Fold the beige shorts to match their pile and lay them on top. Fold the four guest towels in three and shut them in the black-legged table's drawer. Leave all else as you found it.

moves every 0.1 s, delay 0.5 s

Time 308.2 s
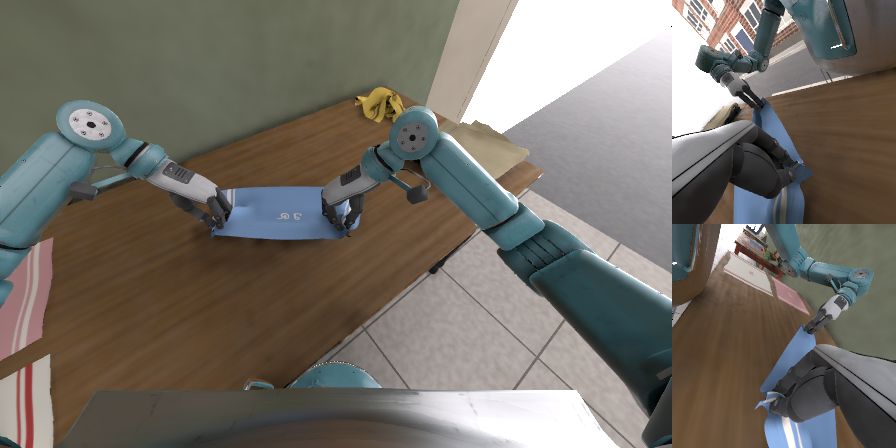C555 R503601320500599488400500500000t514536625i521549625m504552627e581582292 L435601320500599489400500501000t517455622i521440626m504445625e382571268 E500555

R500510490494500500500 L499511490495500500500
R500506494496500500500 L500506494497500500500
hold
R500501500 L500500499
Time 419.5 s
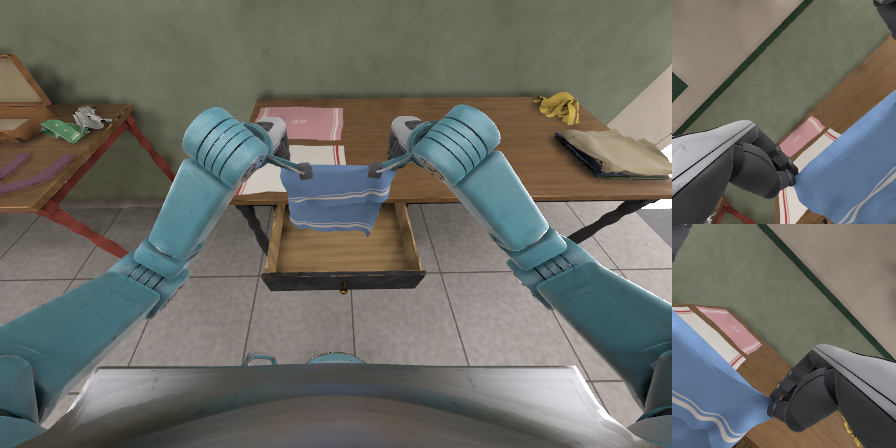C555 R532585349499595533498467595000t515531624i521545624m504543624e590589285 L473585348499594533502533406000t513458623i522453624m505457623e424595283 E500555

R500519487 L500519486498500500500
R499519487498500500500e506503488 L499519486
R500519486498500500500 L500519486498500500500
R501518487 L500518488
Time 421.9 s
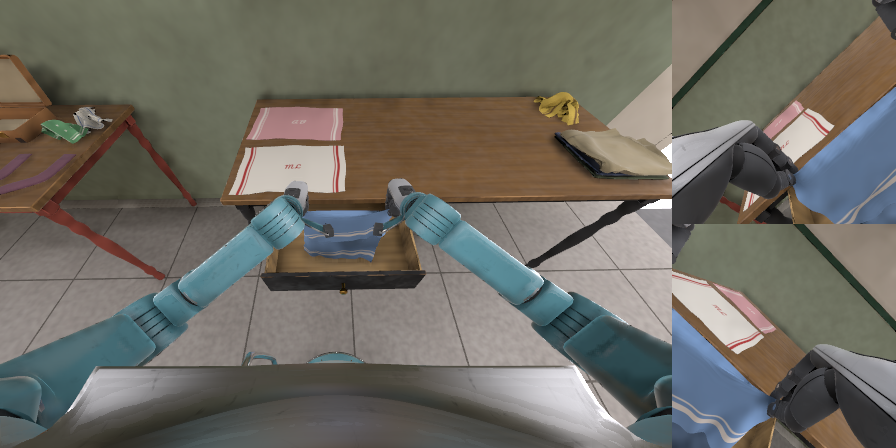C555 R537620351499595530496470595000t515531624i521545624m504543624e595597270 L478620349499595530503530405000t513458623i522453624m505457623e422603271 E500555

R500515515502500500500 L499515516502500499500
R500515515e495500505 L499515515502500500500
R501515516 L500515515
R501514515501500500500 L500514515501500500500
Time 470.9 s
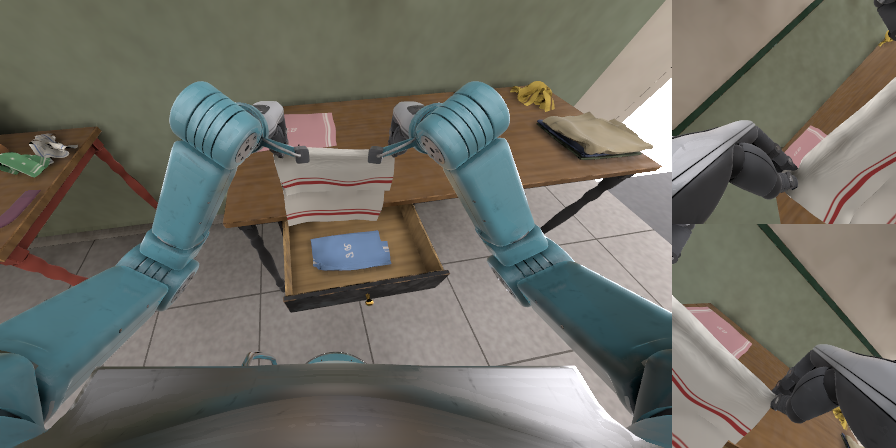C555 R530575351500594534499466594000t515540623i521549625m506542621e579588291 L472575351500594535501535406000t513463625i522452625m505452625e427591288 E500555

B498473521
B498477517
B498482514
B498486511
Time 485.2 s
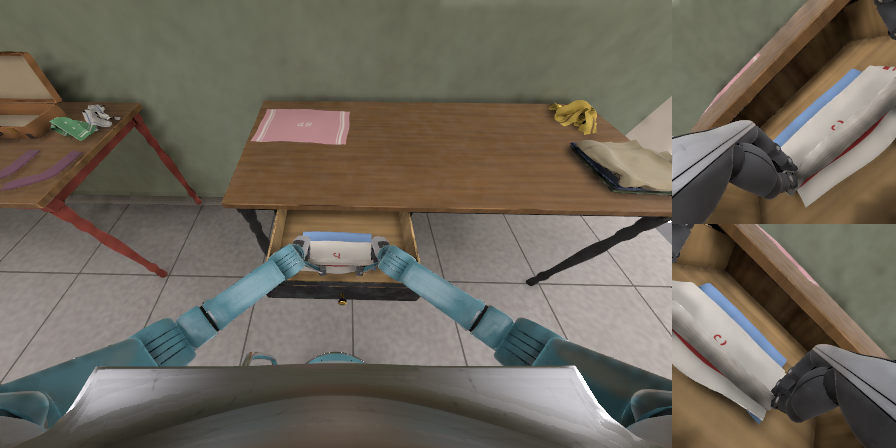C555 R533676337500600500501500600000t515541623i522550626m506542621e582608261 L474676338500600500499500400000t513463625i522452625m505452625e427609260 E500555

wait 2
R500501498498500500500 L500501499498500500500
R500503497497500501500 L500503497496500500500
R500504497496500501500 L499504496496500500500
R500504497496500500500 L499504497496500500500
R500504496495500500500 L500504497495500500500
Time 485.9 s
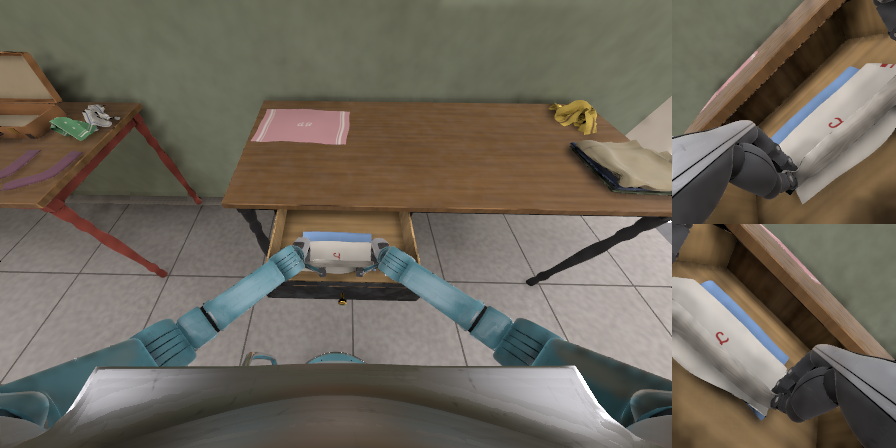C555 R533676337500600500501500600000t516541623i522550626m506541621e582607261 L474676337500600500499500400000t513463625i522452625m505452625e427609260 E500555

R500504496495500500500 L500504497495500500500
R500504496496500500500 L500504496495500500500
R500504496496500500500 L499503496495500500500
R500504496495500500500 L499503497496500500500
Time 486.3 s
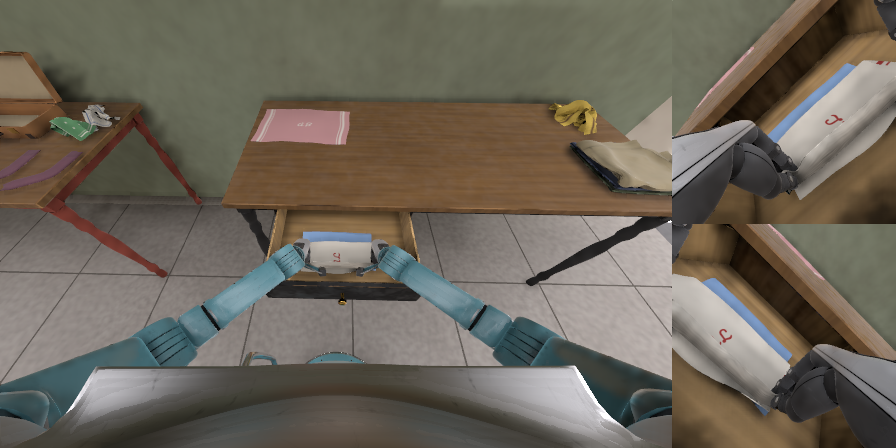C555 R533678336500600494501506600000t516541623i522550626m506541621e581607262 L474678336500600495499495400000t513463625i522452625m505452625e427609261 E500555

R500503497495500500500 L499503497496500500500
R500503497495500500500 L499504496495500501500
R500503497495500500500 L500504496495500501500
R500503496495500500500 L500503497495500500500
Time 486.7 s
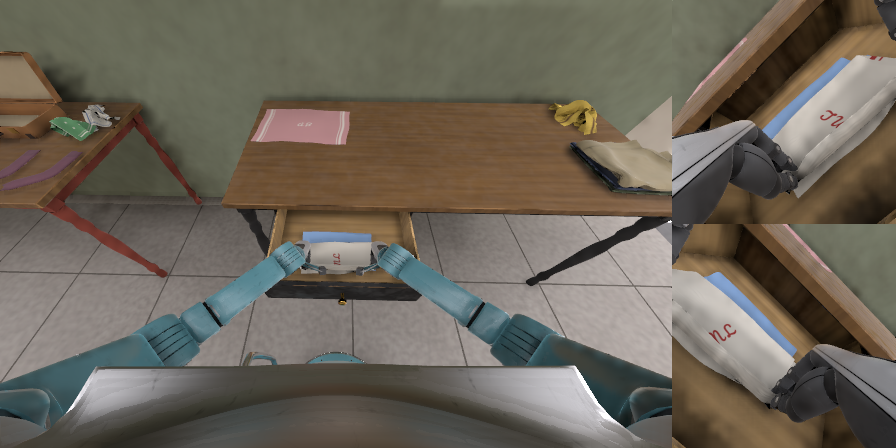C555 R533680334500599488501512599000t516541623i522550626m506541621e581607263 L474679334500599487499487401000t513463625i522452625m505452625e428608262 E500555

R500504497496500500500 L500503497496500500500
R500504498 L500504498497500500500
R501504499499500500500 L500504499
R500504499499500500500 L499504500499500500500
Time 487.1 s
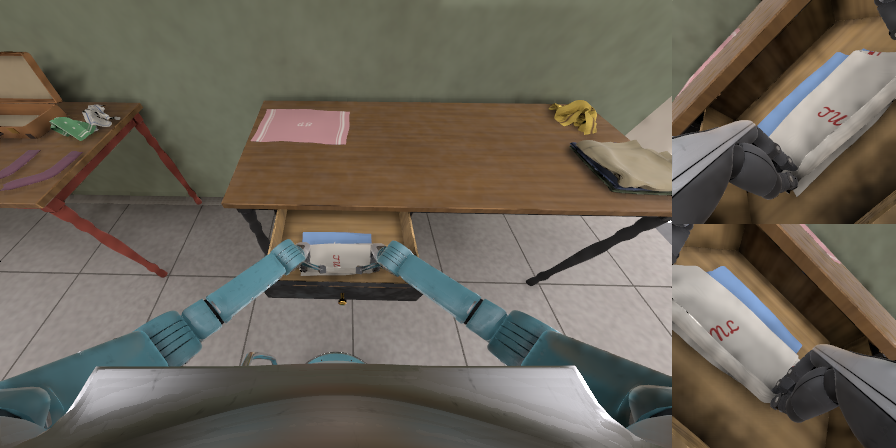C555 R533681332500598481501519598000t516541623i522550626m506541621e580607265 L474681332499598481500481402000t513463625i522452625m505452625e429608263 E500555

R500504499499500500500 L499503499
hold
hold
hold
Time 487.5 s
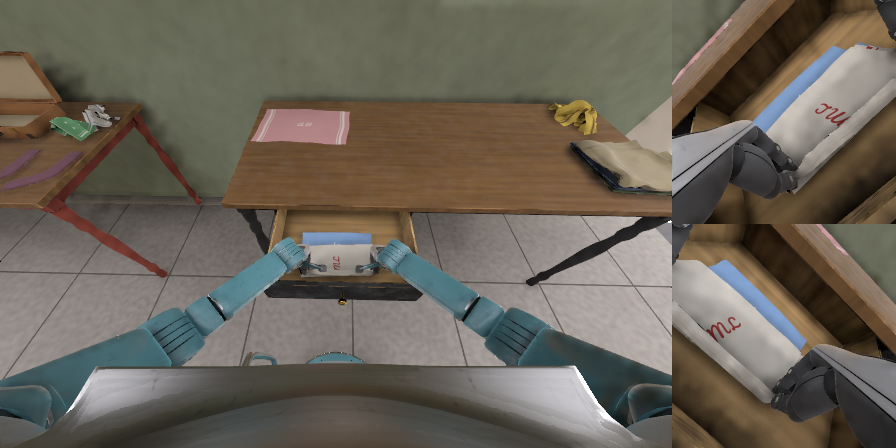C555 R533682331500597477501523597000t516541623i522550626m506541621e579607265 L474682331500597477500477403000t513463625i522452625m505452625e430608264 E500555

R500498499498500500500t504532483i496474486m499497498 L499500499498501500500t507463480i496524486m501511493
R500497498497499500500t502518491i498488494m499506501 L499498498497501500500t505477490i498511494m500501497
R500496498496499500500t500495499i499510500m500519504 L500497497496500500500t503501498i500488501m500487500
R501497497495500500500t499481501i499515499m500527505 L500497497496500500500t502515500i499479501m500483500
R500497497495500500500t499477502i499520499m499525505 L501497497495500500500t501518500i496480500m501479501
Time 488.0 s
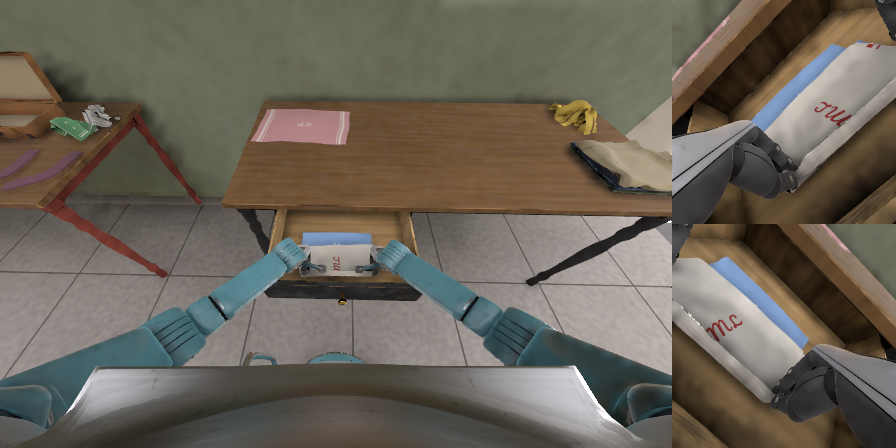C555 R533683331500597476501524597000t516541623i522550626m506541621e578607266 L474683331500597476500476403000t513463625i522452625m505452625e430608264 E500555

R499497496496500500500t500483502i499518499m498518502 L500497497495500500500i498484500m501486501
R499497497496500500500t500494500i499513499m498512500 L500497497495500500500t500506501i499493500m501493501
R500498497495500500500t501500500i500502500m499503500 L500498497496500500500m500499500e498497506
R499498497495500501500t500501500i500497501m500499500 L500498497495500500500
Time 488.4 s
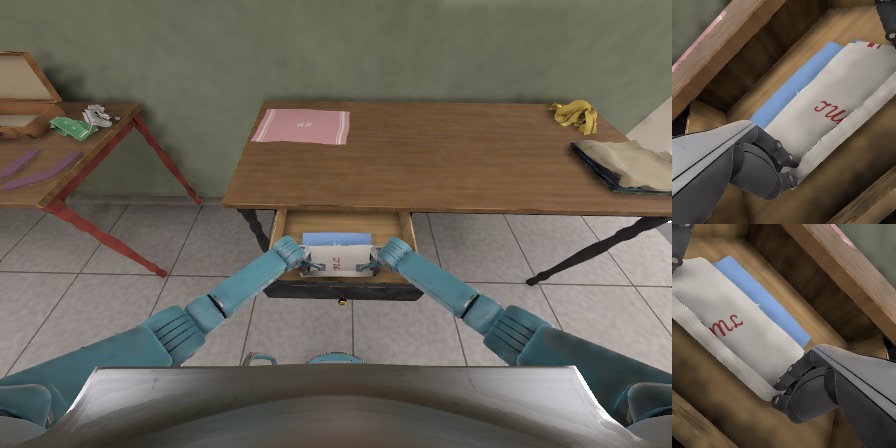C555 R533682329500596471500529596006t515537623i521558626m506556624e579606267 L474682330500596471499471404006t515464623i523443625m504441624e430607265 E500555

R500498497495500500500t500501500m500497500 L500498497495500500500t500499500i500501500
R500497498i500497500e502497505 L501497498
R500497499 L500497499
L499498499
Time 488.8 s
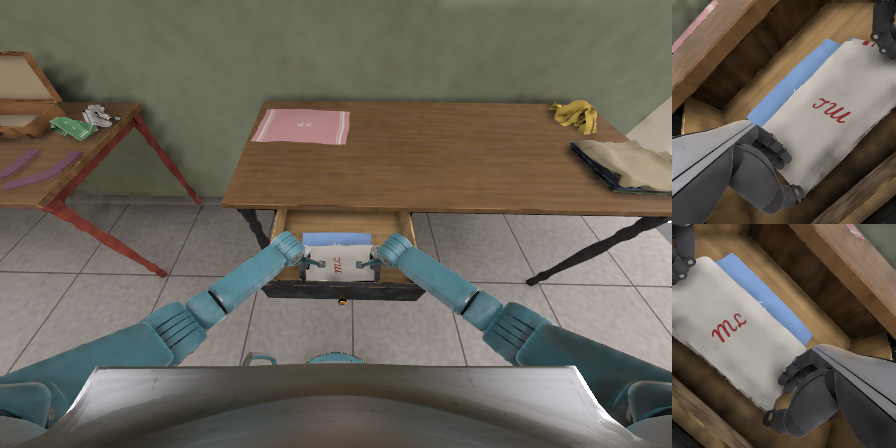C555 R533681328500594465500535594039t515521624i521576624m504575625e578606268 L474681328500594465499465406035t515479625i521428625m504428625e430607267 E500555

hold
hold
hold
R500496500501500500500 L501496501501500500500
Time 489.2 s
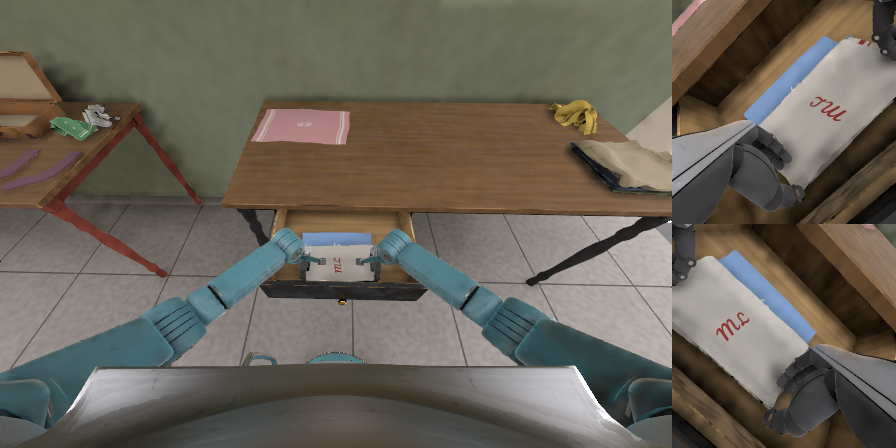C555 R533680327500592461500539592035t515522624i521571625m504572625e579605270 L474680327500592461499461408034t515478625i521429625m504429625e430606268 E500555

R500491500502500500500 L501491501502500500500
R500489500502500500500 L500489500502500500500
R500490500502501500500 L500490500502500500500
R500490501502501500500 L500490501503500500500
R500489502503500500500 L500489502503500500500
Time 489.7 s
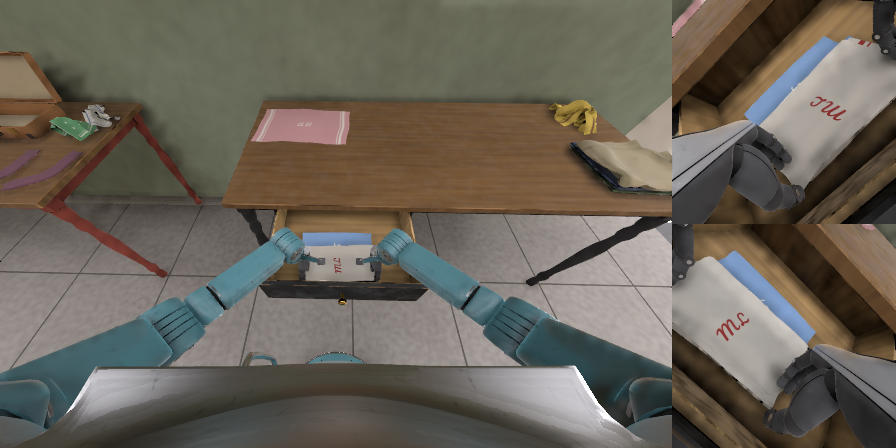C555 R533679327500592461500539592035t515522624i521571625m504572625e579605269 L474679327500592461499461408034t515478625i521429625m504429625e429606268 E500555

R501484505507500500500 L500484505506500500500
R502479509511500500500 L500479509510500500500
R502476511512500500500 L499476510513500500500
R502476511512500500500 L499476511513500500500
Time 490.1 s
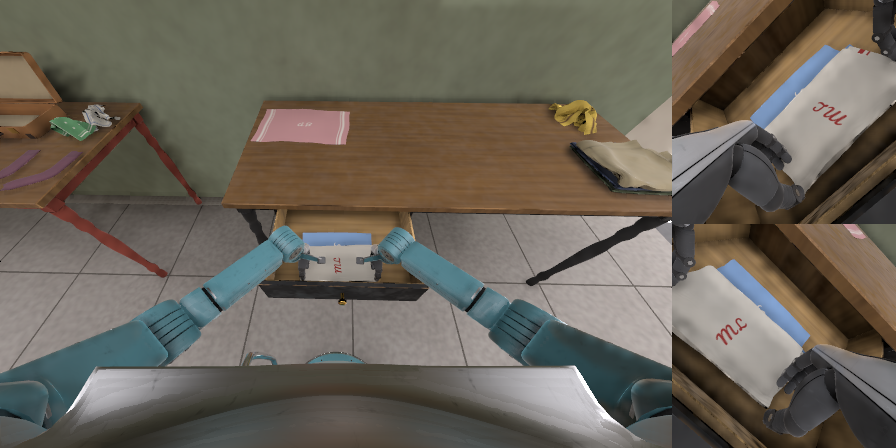C555 R533675327500593464501536593035t515522624i521571625m504572625e581605268 L474675327500594465499465406034t515478625i521429625m504429625e427606267 E500555

R503476511513500500500 L498476512513500500500
R502478511512500500500 L499478511512500500500
R501487507507500499500 L500486506
R500495502 L500495502502500500500
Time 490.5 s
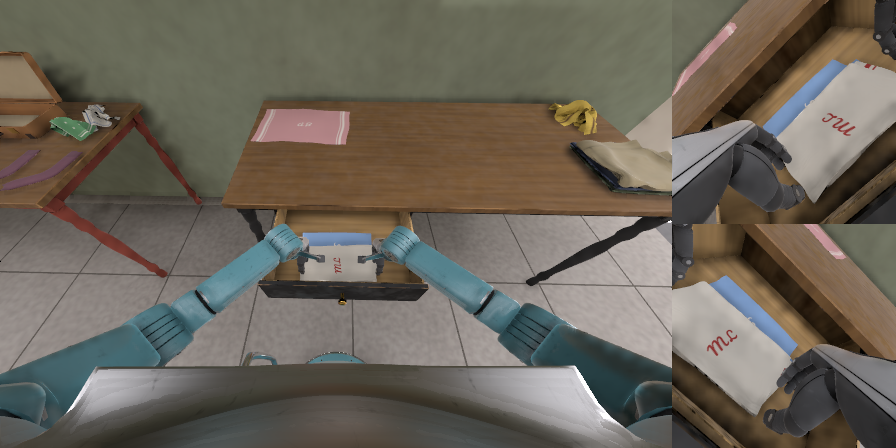C555 R533667331499597477501523597035t515522624i521571625m504572625e585604266 L474667331500597477499477403034t515478625i521429625m504429625e423606265 E500555

hold
hold
hold
R500488503502500500500t500494500i500507500m500506500 L500488504502500499500t500505500i500494500m500495500
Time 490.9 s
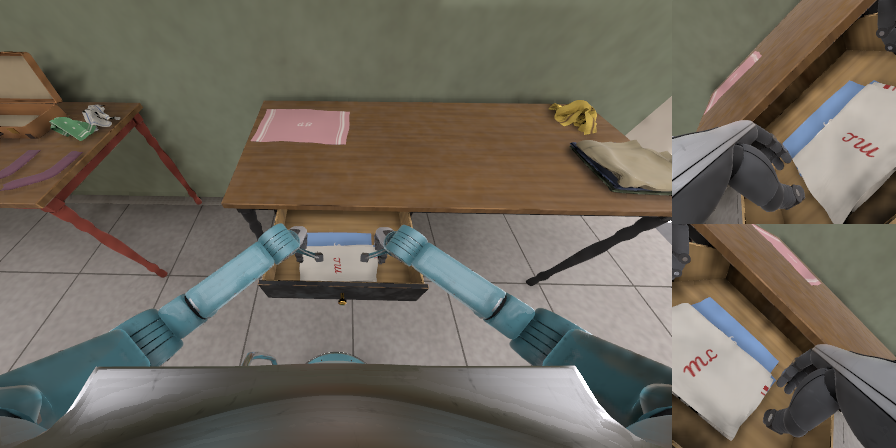C555 R534658335500600492501508600035t515522624i521571625m504572625e588604265 L473658336500600492499492400034t515478625i521429625m504429625e421606263 E500555

R499475507504500500500t500492500i500508500m500507500 L501474507504500499500t500508500i500492500m500492500
R499468509505499500500e507493507 L501467508505500500500
R498469508505500500500 L500469509505501500500
R489474505503505500500 L493475516503505500500
R479480502501510500500 L486480522501509500500
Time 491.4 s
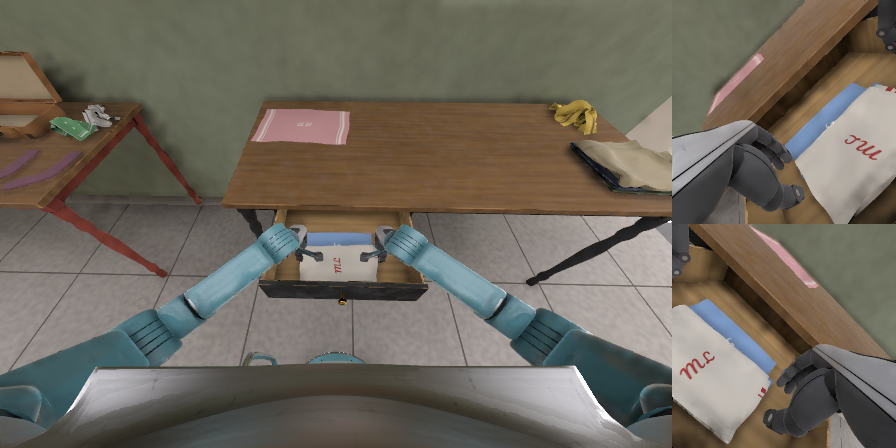C555 R534658335500600493501507600035t515522624i521571625m504572625e589604265 L473658336500600493499493400034t515478625i521429625m504428625e420606263 E500555

R474483501500512500500 L481483525500511500500e481483518
R473483501500512500500 L481484526500512500500e481481518
R473483500500512500500 L482483525500513500500
R474483500500512499500 L482483525500512499500
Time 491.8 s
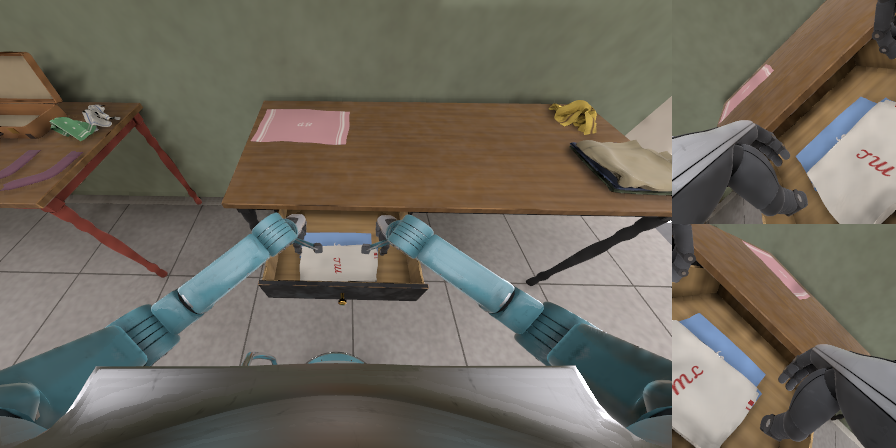C555 R533645339500600500502500600050t515514624i521579625m504579625e588602268 L473645340500600500498500400049t515485625i521421625m504421625e418604267 E500555

R474484500500512499500 L481483525500512499500
R473484501501512500500 L481483526500512500500
R473484500501512500500 L481483526501512500500
R475484500500511500500 L482485523501511500500
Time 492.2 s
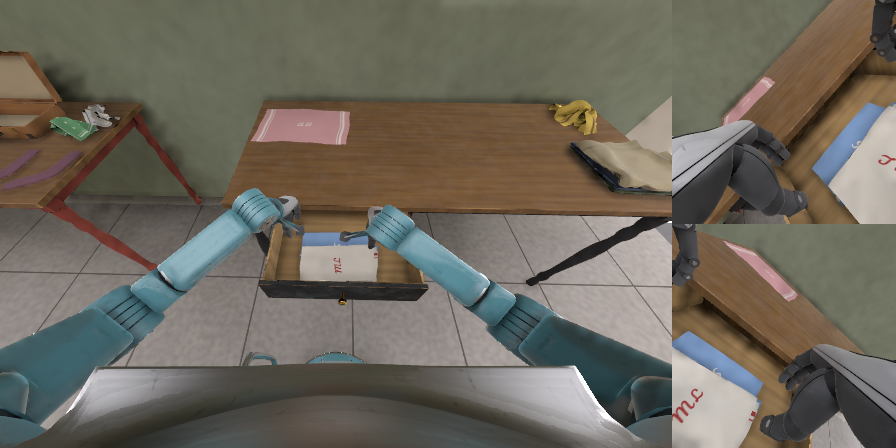C555 R523637339499600500518500598050t515514624i521579625m504579625e575604272 L466638350500600500481500402050t515486625i521421625m504421625e411596274 E500555

R484490500500507500500 L488490515500507500500
hold
hold
R501500500
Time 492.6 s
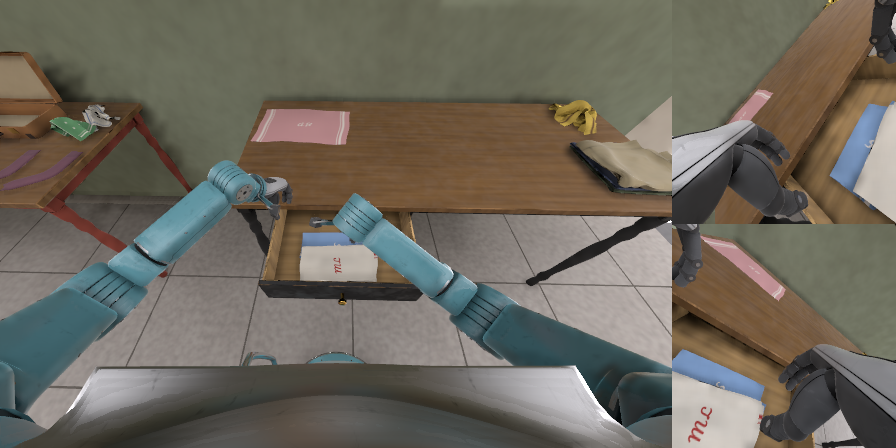C555 R512631339500600501536499593050t515514624i521579625m504579625e560603276 L458630361500600500464500407050t515486625i521421625m504421625e407589280 E500555

hold
hold
hold
B501504498
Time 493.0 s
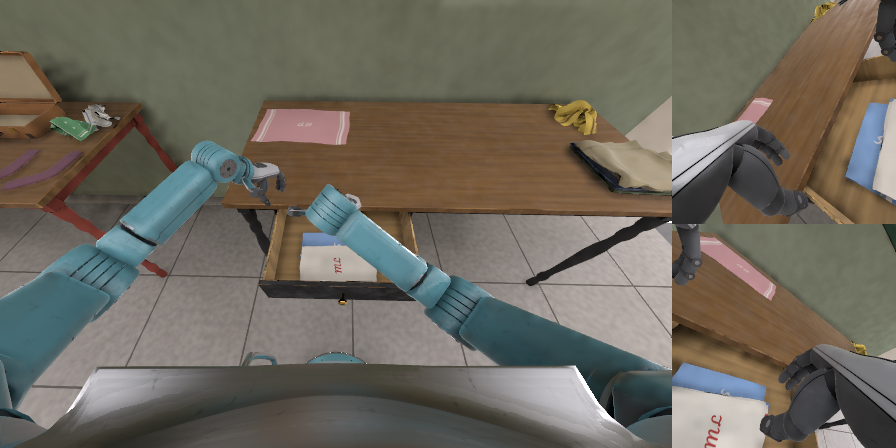C555 R506627339500600501544499590050t515514624i521579625m504579625e554602278 L454627366500600500456500410050t515486625i521421625m504421625e406586283 E500555

B502511495
B504519492
B506526488
B508533485
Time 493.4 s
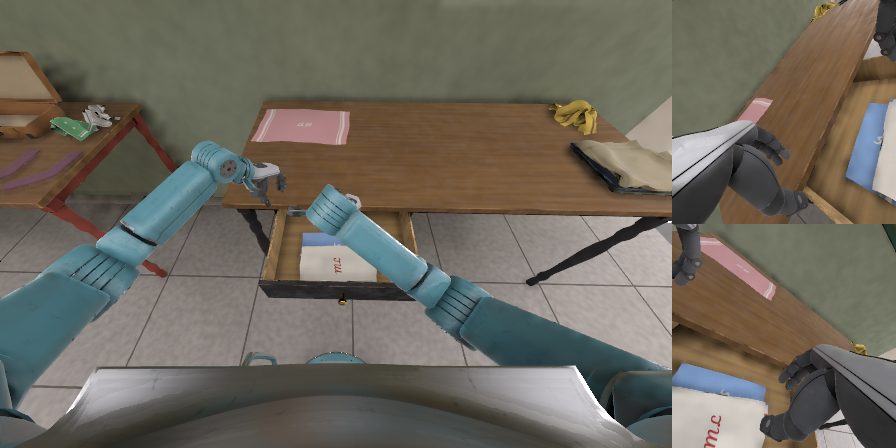C555 R506627339500600501543499590050t515514624i521579625m504579625e554602278 L454627366500600500457500410050t515486625i521421625m504421625e406586283 E500555

B509540482
B511546480
B512551477
B513555475
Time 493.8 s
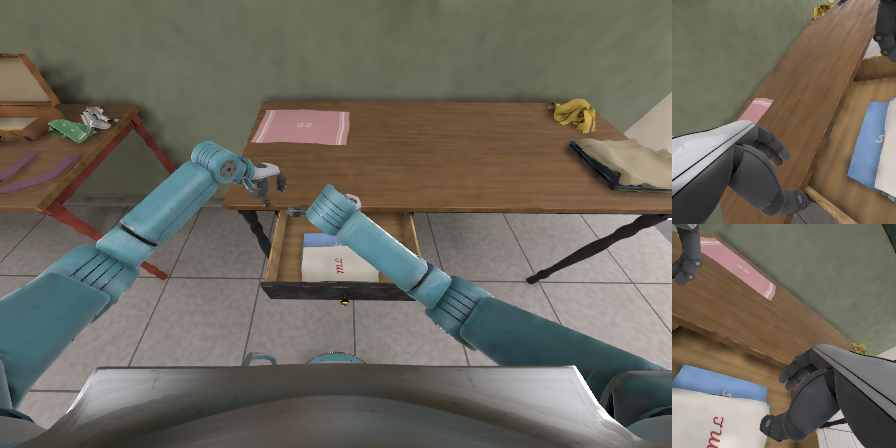C555 R506627339500600501543499590050t515514624i521579625m504579625e553602278 L454627366500600500457500410050t515486625i521421625m504421625e405586284 E500555

B514560473
B515563471
B516566470
B517567469
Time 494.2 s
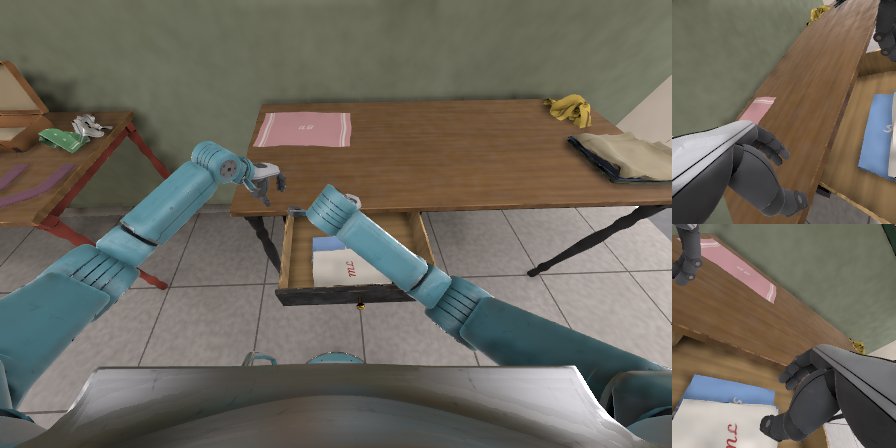C555 R506627339500600501543499590050t515514624i521579625m504579625e551602278 L454627366500600500457500410050t515486625i521421625m504421625e404586285 E500555

B517568469
B517569469
B517568469
B516566469
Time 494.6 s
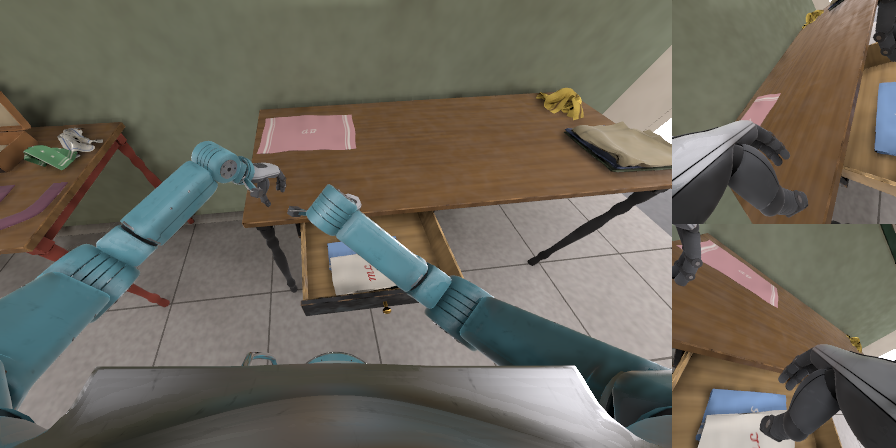C555 R506627339500600501543499590050t515514624i521579625m504579625e551602278 L454627366500600500457500410050t515486625i521421625m504421625e403586285 E500555

B515563471
B514560473
B514557474
B513552476
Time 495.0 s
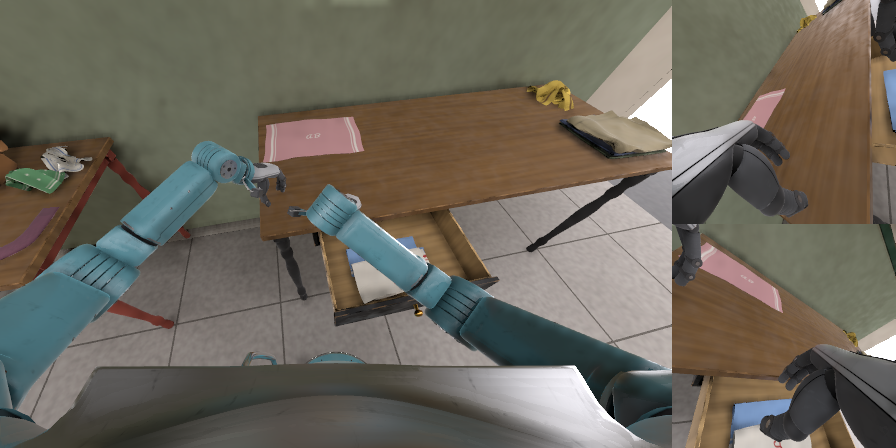C555 R506627339500600501543499590050t515514624i521579625m504579625e551602278 L454627366500600500457500410050t515486625i521421625m504421625e403586285 E500555

B511546479
B509540482
B507534485
B506527488
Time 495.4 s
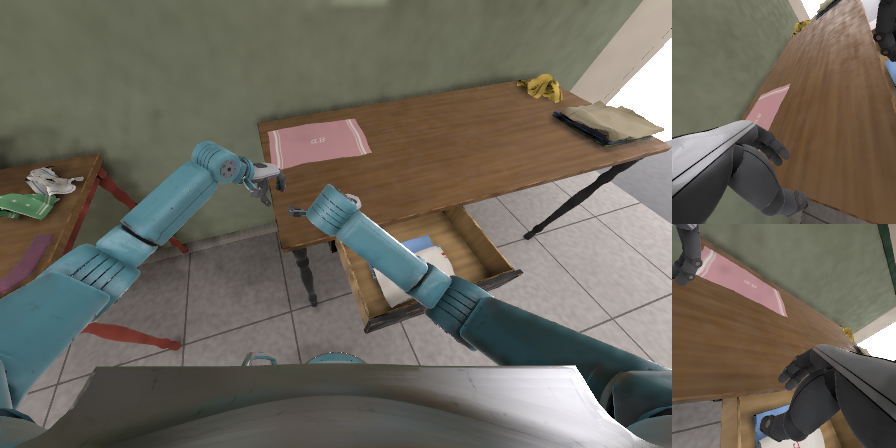C555 R506627339500600501543499590050t515514624i521579625m504579625e552602278 L454627366500600500457500410050t515486625i521421625m504421625e404586285 E500555

B505520491
B503512494
B501505497
B502504497
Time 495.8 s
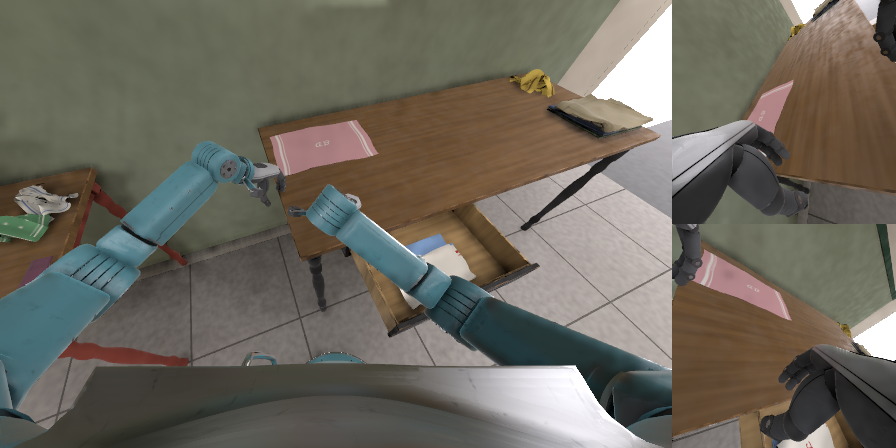C555 R506627339500600501543499590050t515514624i521579625m504579625e553602278 L454627366500600500457500410050t515486625i521421625m504421625e405586284 E500555

B505508494
B509514489
B513521484
B517527479
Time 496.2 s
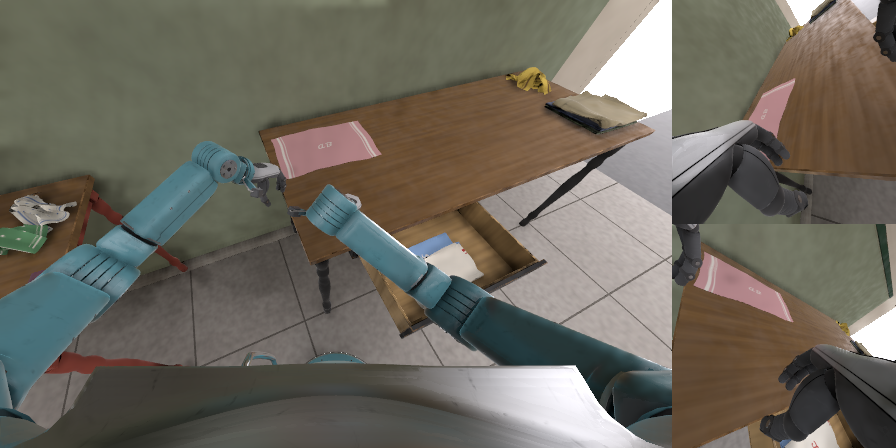C555 R506627339500600501543499590050t515514624i521579625m504579625e554602278 L454627366500600500457500410050t515486625i521421625m504421625e406586283 E500555

B521533475
B525537472
B528541468
B530545464
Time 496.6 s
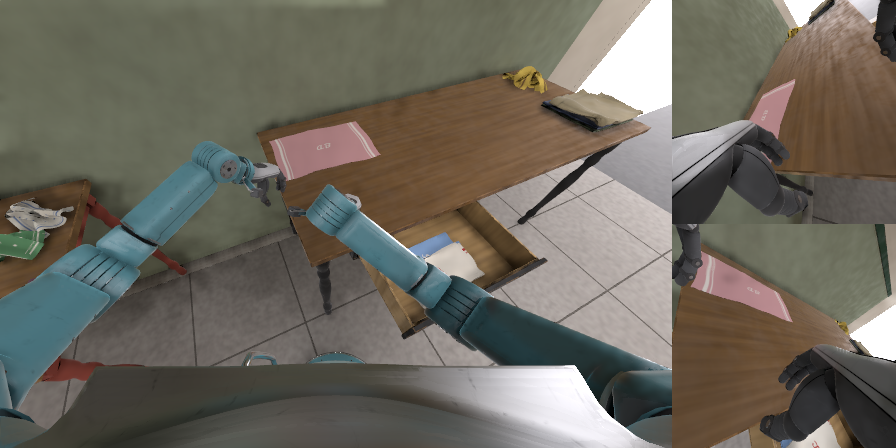C555 R506627339500600501543499590050t515514624i521579625m504579625e553602278 L454627366500600500457500410050t515486625i521421625m504421625e405586284 E500555

B533549461
B535552459
B537555457
B538556455
